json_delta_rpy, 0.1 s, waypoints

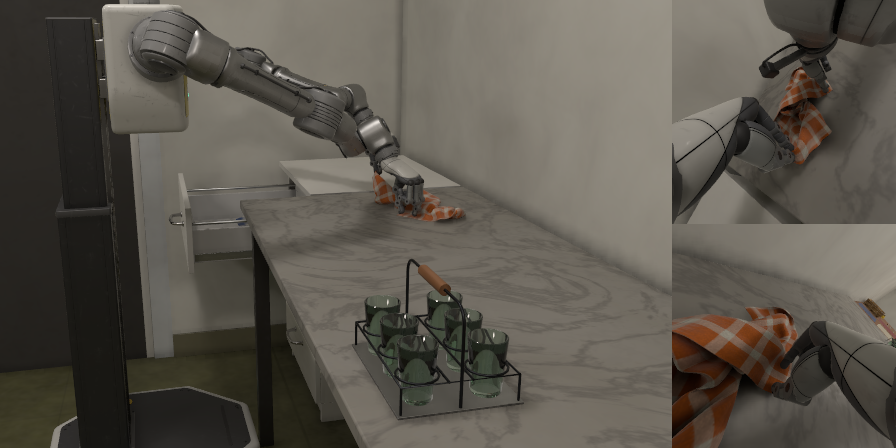R 715 30 816, 0 0 -100, 55 -84 0, 13, tips 15 30 134, 16 72 135, 7 47 81, -11 43 72. L 702 245 891, 0 -1 -100, -70 72 -1, 0, tips 17 -41 135, 22 -54 136, 7 -48 68, -11 -46 60. Base. Camera 22 -1833 1319, 24 93 -26, 97 -25 0

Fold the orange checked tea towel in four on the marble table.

{"right": {"position": {"x": 0.4, "y": -0.5, "z": -4.0}, "rotation": {"roll": 0.2, "pitch": -0.1, "yaw": -0.2}, "grip": 0.14, "thumb": {"thumb_x": 0.3, "thumb_y": -0.7, "thumb_z": 0.2}, "index": {"index_x": -0.2, "index_y": 0.3, "index_z": 0.0}, "middle": {"middle_x": -0.1, "middle_y": -0.1, "middle_z": 0.0}, "ring": {"ring_x": 0.0, "ring_y": 0.0, "ring_z": 0.1}}, "left": {"position": {"x": 1.1, "y": -0.8, "z": -0.6}, "rotation": {"roll": 0.0, "pitch": 0.0, "yaw": 0.1}, "thumb": {"thumb_x": 1.8, "thumb_y": -16.9, "thumb_z": -5.8}, "index": {"index_x": -0.9, "index_y": 14.0, "index_z": -5.7}, "middle": {"middle_x": 0.0, "middle_y": 0.0, "middle_z": 0.4}, "ring": {"ring_x": 0.0, "ring_y": 0.8, "ring_z": 0.6}}, "base": {"forward": 0.4, "left": 0.4, "turn_left": 0.0}}
